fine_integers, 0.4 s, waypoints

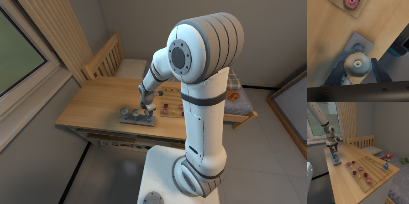R 372 263 149, 0 0 -100, -76 -66 0, 57. Base. Camera -3 163 757, 60 11 -79, 17 -98 0
37206,26312,14919,-28576,13047,-63,5663,0,0,0

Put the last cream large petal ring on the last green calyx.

37173,26302,12879,-28626,12923,-70,6763,2,4,0
